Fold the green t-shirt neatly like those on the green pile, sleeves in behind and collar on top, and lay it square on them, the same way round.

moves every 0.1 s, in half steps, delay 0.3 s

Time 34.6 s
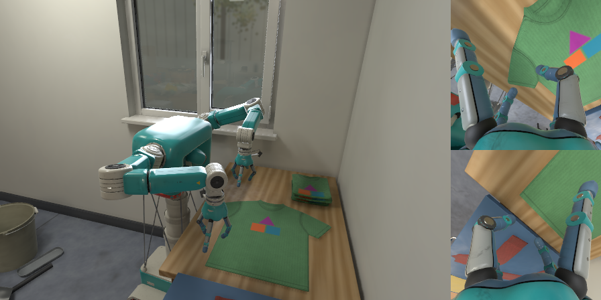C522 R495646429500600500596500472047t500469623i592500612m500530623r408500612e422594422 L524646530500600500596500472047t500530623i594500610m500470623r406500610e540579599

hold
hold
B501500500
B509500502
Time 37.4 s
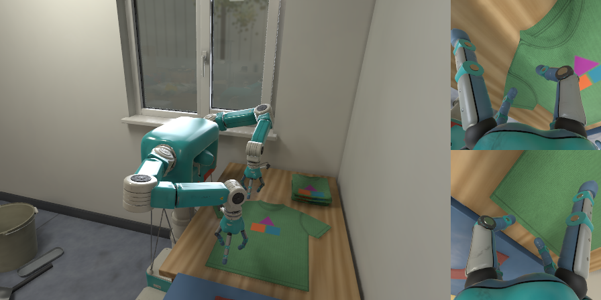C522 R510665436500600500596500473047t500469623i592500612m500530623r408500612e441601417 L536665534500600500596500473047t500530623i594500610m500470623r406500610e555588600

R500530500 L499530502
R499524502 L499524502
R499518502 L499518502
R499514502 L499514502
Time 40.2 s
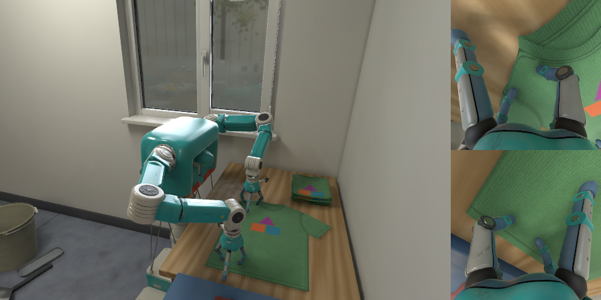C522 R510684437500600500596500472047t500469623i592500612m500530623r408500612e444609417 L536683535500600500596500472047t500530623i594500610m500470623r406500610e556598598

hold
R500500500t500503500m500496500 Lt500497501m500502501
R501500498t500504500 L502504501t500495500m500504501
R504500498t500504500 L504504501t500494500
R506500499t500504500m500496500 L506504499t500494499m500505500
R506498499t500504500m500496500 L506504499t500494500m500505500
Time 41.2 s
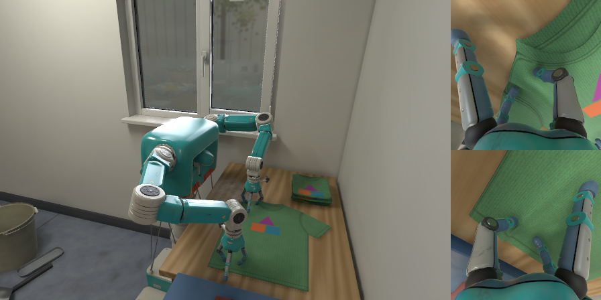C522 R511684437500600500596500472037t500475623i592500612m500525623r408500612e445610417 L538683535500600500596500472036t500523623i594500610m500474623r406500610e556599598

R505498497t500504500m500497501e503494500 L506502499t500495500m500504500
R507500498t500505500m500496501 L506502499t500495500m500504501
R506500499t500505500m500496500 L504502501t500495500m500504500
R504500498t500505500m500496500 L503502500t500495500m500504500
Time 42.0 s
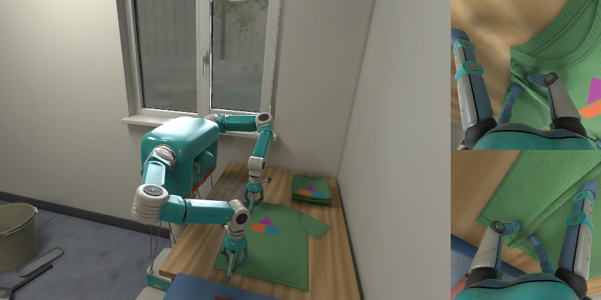C522 R514684436500600500596500472018t500485623i592500612m500516623r408500612e447610417 L540683534500600500596499472015t500512623i595500610m500483623r405500610e556599598

Rt500505500m500496500 L503502500t500495500
R503500500t500505500m500496500 Lt500495500m500505500
Rt500505500m500495500 Lt500494500m500506500
Rt500500499m500494500 Lt500494497i501500499m500508496r499500499
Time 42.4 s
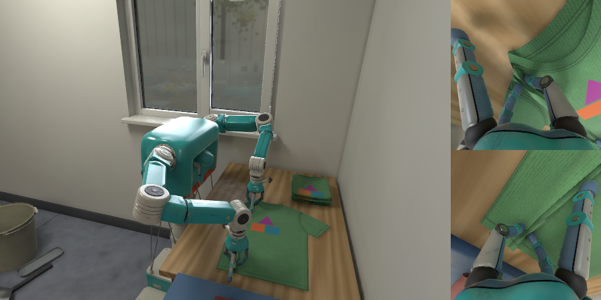C522 R515684436500600500596500472008t500491623i592500612m500512623r408500612e448610417 L541683534500600500596500472005t500506623i595500610m500487623r405500610e556599598

Rt500499499m500494499 Lt500484490i499500501m500522487r501500501
Rt500506497m500493496 Lt500476482i496500503m500533475r504500503
R497502500t500516492i502500498m500481488r498500498 Lt500474480i494500505m500535472r506500505
Rt500524485i499500501m500472478r501500501 Li494500505r506500505
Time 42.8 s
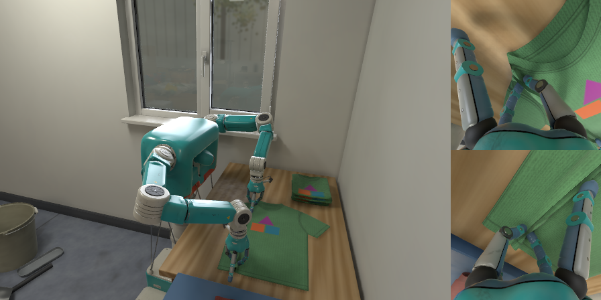C522 R515683436500600500596500472004t500493624i592500612m500510624r408500612e448610417 L541683534500600499596499472002t500503625i595500610m500488625r405500610e556599598

Rt500525482i497500503m500468473r503500503 Li495500504m500535473r505500504
Ri496500503r504500503 Li496500503r505500503
Ri496500503r504500503 Li497500502
R500498500i496500503r504500503 L499500502r502500501
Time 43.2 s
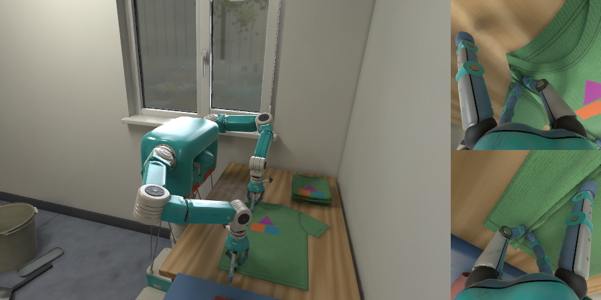C522 R515684436500600500596500472001t500494624i591500613m500508623r409500613e448610417 L541683534500600499596499472000t500503624i589500615m500489624r411500615e557599598

R500494500i496500503 L499496502i498500501r505500503
R500490500i497500502 L499492502i498500501r506500503
R498486499 L499488502i497500502
R500482500 L500484500i497500502r504500502
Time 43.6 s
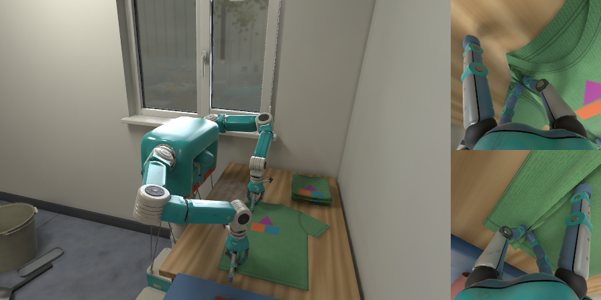C522 R515683436500600500596500472001t500494623i587500616m500508623r413500616e448610417 L541683534500600500596500472000t500503624i585500617m500489624r415500617e557599598

R500480500 L501482498r504500502
R500478500 L503478500i499500500
R503474500 L504474501r503500501
R506470499 L506470499
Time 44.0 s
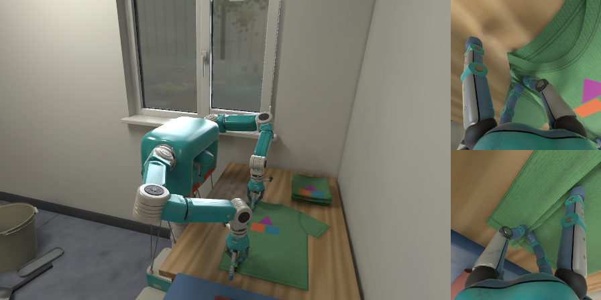C522 R515681436500600500596500472001t500494623i583500619m500508623r415500617e448609417 L541681534500600500596500472000t500503624i583500619m500489624r421500620e556598598

R507466498 L507468498i497500501
R508462496 L508464496i496500502
R508458496 L510458498i495500502
R511456496500500497500 L513456497i496500502
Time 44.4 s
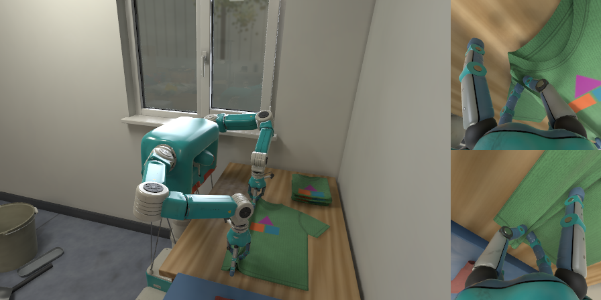C522 R517675435500600500596500472000t500494623i583500619m500508623r415500617e448607418 L543675533500600500596500472000t500503624i581500619m500489624r425500622e556594600

R517454496498500496500 L517454496500500497500
R521450494498500496500 L521450494498500496500
R522450495498500496500 L524450493499500494500
R525450492498500493500 L526450493499500494500
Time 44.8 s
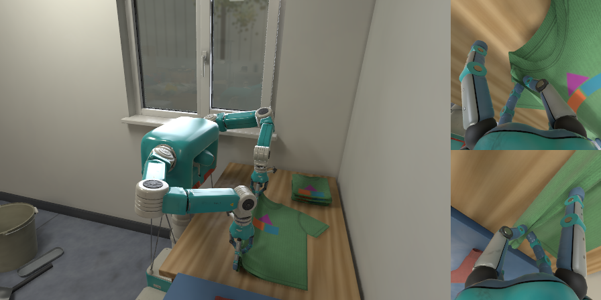C522 R519668435501600500596500472000t500494623i583500619m500508623r415500618e449605418 L545668533500600500596500472000t500503624i577500621m500489624r425500622e556591601

R528450492498500493500 L528448492498500493500
R528450492498500493500 L528450492496500492500
R529454493498500493500 L526454493496500492500
R526458493498500493500e516486506 L526458493498500493500
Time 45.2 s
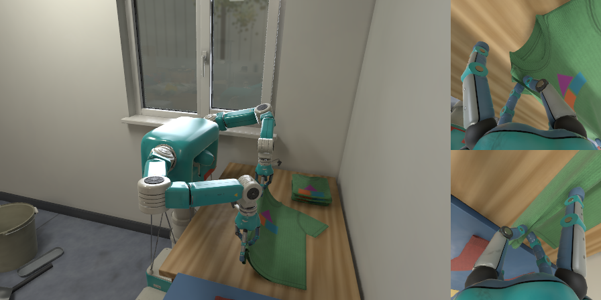C522 R525656433505600499596495472000t500494623i583500619m500508623r415500618e452601419 L552656531505600499596495472000t500503624i575500622m500489624r425500622e555585602

R526460493496500492500e513484506 L526460493499498492500
R524464493496500492500 L524464493498500493500e490478497
R521468494498500493500 L519468495499500494500e491482498
R518470494499500494500 L517470496499500494500
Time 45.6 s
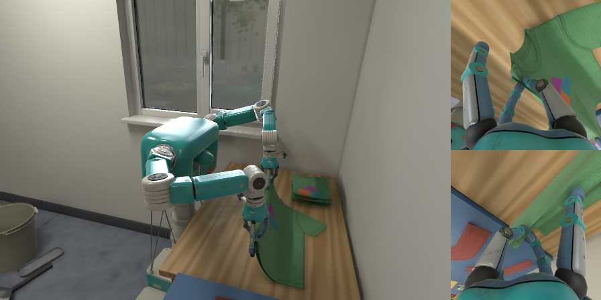C522 R531648431509600498596490473000t500494623i583500619m500508623r415500618e455599420 L557648529510599497596490472000t500503624i575500622m500489624r425500622e554582603

R514476496498500496500 L515476497499500494500
R513478497498500496500 L514478496498500496500
R511480496498500496500 L511480496498500496500
R508486496 L507484498
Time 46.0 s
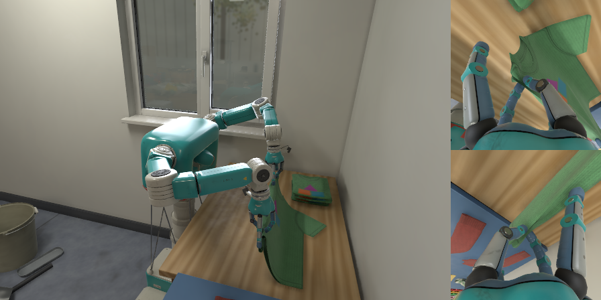C522 R536641430514599496595485473000t500494623i583500619m500508623r415500618e457597421 L562641528514599496595485473000t500503624i575500622m500489624r425500622e552578602

R503492500
hold
hold
hold
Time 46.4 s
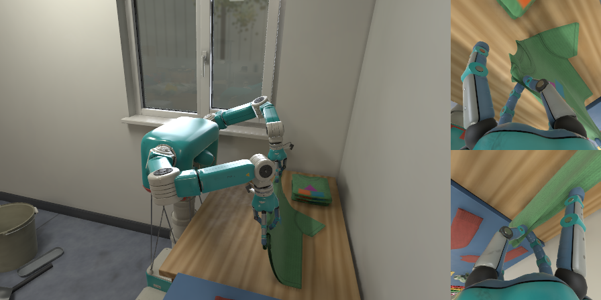C522 R539637429517598495595483473000t500494623i583500619m500508623r415500618e459596421 L565637527517598495595483473000t500503624i575500622m500489624r425500622e551577602

hold
hold
hold
hold
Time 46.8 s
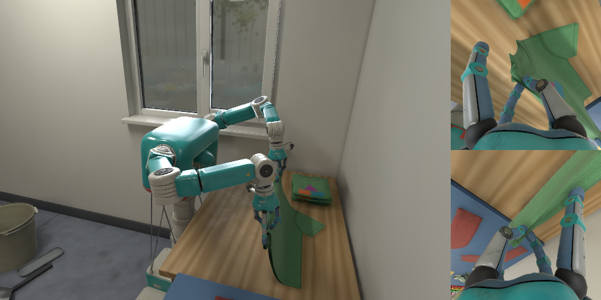C522 R539637429517598495595483473000t500494623i583500619m500508623r415500618e459596422 L565637527517598495595483473000t500503624i575500622m500489624r425500622e551577602

hold
hold
hold
R497500500 L497498500
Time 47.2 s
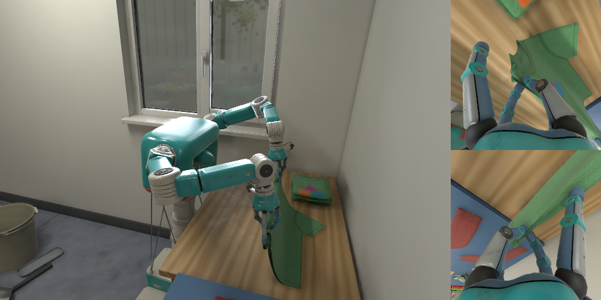C522 R539637429517598495595483473000t500494623i583500619m500508623r415500618e459596422 L565637527517598495595483473000t500503624i575500622m500489624r425500622e551577602

R496502502500500497500 L496502502498500499500
R493502502 L495504503500500497500
R493502502 L495502503500500497500
R495504503500500497500 L493502502
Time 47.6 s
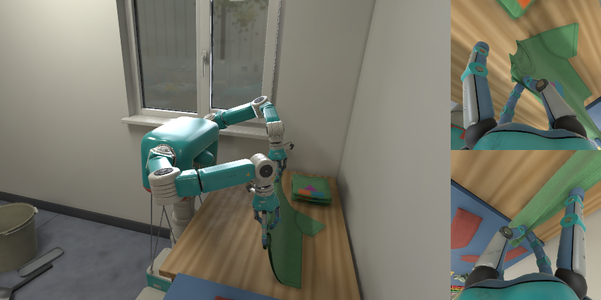C522 R539637429517598495595483473000t500494623i583500619m500508623r415500618e459597421 L565637527517598495595483473000t500503624i575500622m500489624r425500622e551577602

R495506503 L493506502500500497500
R492506504500500497500 L493508502
R490508502 L492506504498500496500
R490508502498500496500 L491508505
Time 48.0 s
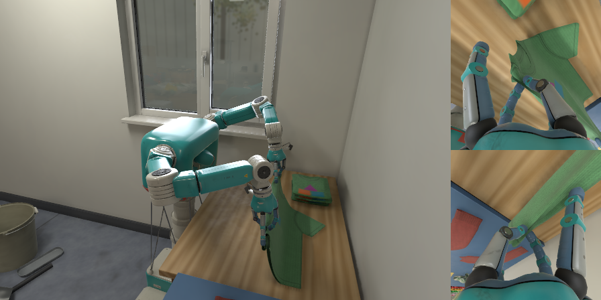C522 R538639429518598495594481473000t500494623i583500619m500508623r415500618e457597421 L564639527518598495594481473000t500503624i575500622m500489624r425500622e551577602

R489510504 L489510504500500497500
R486512504500500497500 L488512505498500496500
R486514504499500494500 L485514506498500496500
R485516506 L485514506498500496500
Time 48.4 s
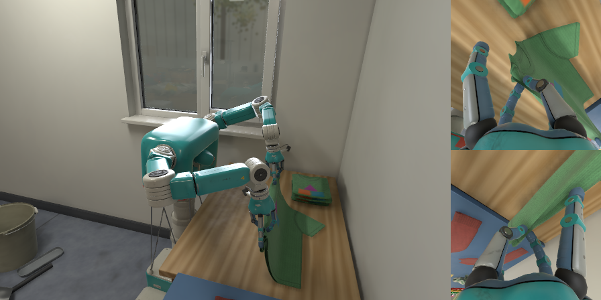C522 R537641430521598494594479473000t500494623i583500619m500508623r415500618e455598420 L563641528520598494594479473000t500503624i575500622m500489624r425500622e551577603

R484518507498500496500 L482518506498500496500
R481522508498500493500 L481522508499500494500
R477524509498500493500 L478524508498500493500
R474526510498500493500 L472526508498500493500
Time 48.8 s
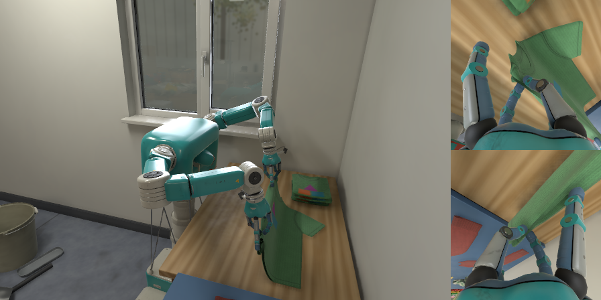C522 R534645431524597493593476473000t500495623i583500619m500508623r415500618e450599419 L560645529524597493593475474000t500503624i575500622m500489624r425500622e552577603

R470532511498500493500 L470530511498500493500
R467536512498500490500 L469536513498500490500
R466538513498500490500 L466538513498500490500
R462538515499500492500 L461538512498500490500
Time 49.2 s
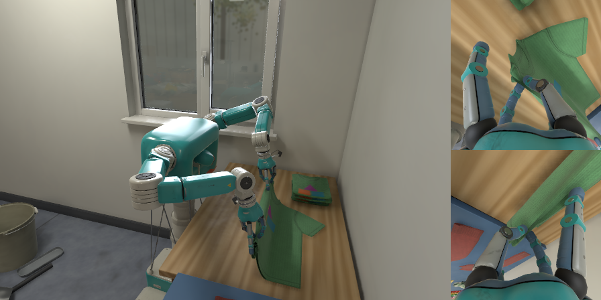C522 R530651432528596492592471474000t500495623i583500619m500508623r415500618e445599418 L556651530528596492592471474000t500503624i575500622m500489624r425500622e552577603

R462538515499500492500 L462540515496500492500
R462538515498500490500 L460538517496500492500
R460538517498500493500 L459536515498500493500e493508474
R460534514499500494500 L460534514499502494500e492508472
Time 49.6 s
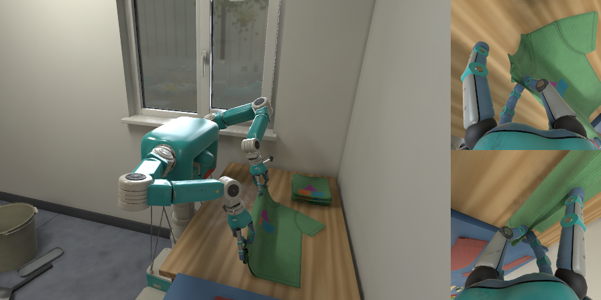C522 R521661436535593490589464474000t500495623i583500619m500509623r415500618e434599418 L548661533535593490589463475000t500503624i575500622m500489624r425500622e551579600

R463530513499500494500 L463530513
R466524513 L466526513500500497500
R469520513 L469522513
R470518511 L470518511
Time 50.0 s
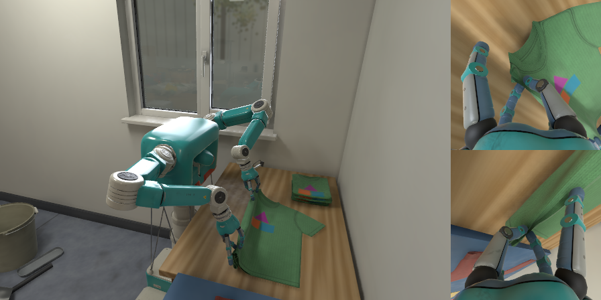C522 R514669438540591489588459475000t500495623i583500619m500509624r415500618e429599418 L540668536540591489588459475000t500503624i575500622m500489624r425500622e550581595

R470516511 L471516510
R473514511 L473514511
R474514510 L474514510
R478510508 L477512509
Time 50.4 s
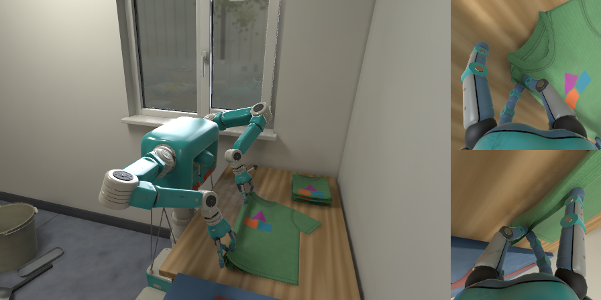C522 R507674441541591489587458475000t500495623i583500619m500509624r415500618e425598419 L533674539541591488587458475000t500503624i575500622m500489624r425500622e550584591

R478508508 L478508508e493502486
R481508508 L479506506
R481506508 L482506506
R482504506 L484506507
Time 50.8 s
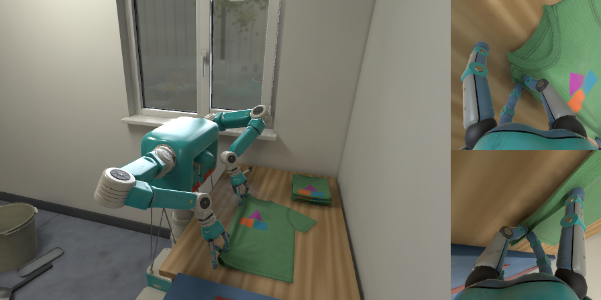C522 R502678443541591489587458475000t500495623i583500619m500509624r415500618e422598419 L528677541541591489587458475000t500503624i575500622m500489624r425500622e549587588

R485504506 L485504506
R488504505 L486502504
R489502504 L488502505
R489502504 L489502504
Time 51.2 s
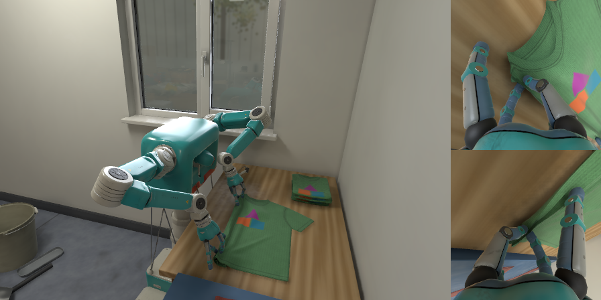C522 R498679444541591489587458475000t500495623i583500619m500509624r415500618e420597420 L524679542541591489587458475000t500503624i575500622m500489624r425500622e548588585

R489502504e487512500 L489502504
R489500504e480522499 L489500504
R489500504e482522500 L492500504
R493500502e492514501 L495500503
